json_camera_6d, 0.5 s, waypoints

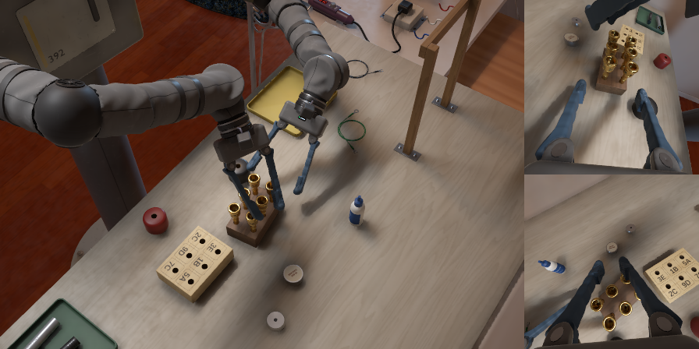R 10 66 1228, 36 91 22, -88 41 -25, 31. L 29 5 1357, -44 90 8, -88 -45 19, 100. Camera 1161, -4 -58 -81
{"right": {"position": [0.010, 0.066, 1.228], "rotation": [0.316, 0.103, -0.943, -0.878, 0.407, -0.250], "gripper": 0.031}, "left": {"position": [0.029, 0.005, 1.357], "rotation": [-0.205, -0.011, -0.979, -0.875, -0.446, 0.188], "gripper": 0.100}}

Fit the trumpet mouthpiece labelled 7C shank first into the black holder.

{"right": {"position": [-0.024, 0.033, 1.259], "rotation": [0.294, 0.476, -0.829, -0.942, 0.293, -0.165], "gripper": 0.031}, "left": {"position": [0.008, 0.045, 1.361], "rotation": [-0.205, -0.011, -0.979, -0.876, -0.444, 0.189], "gripper": 0.060}}
